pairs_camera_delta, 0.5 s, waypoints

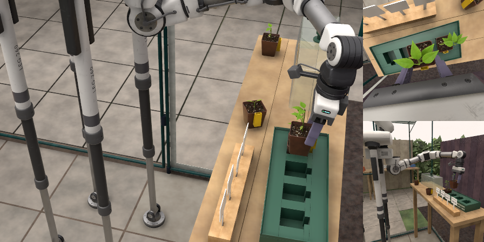R 300 24 1208, -16 73 66, 25 -62 74, 56. Base. Camera 958, 0 -78 -63

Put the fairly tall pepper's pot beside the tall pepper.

position x=+1 y=+38 z=+35 rotation rx=+0.0 ry=-1.3 rz=-1.0 grip=-5 | base forward=+0 left=+0 turn_left=+0.0
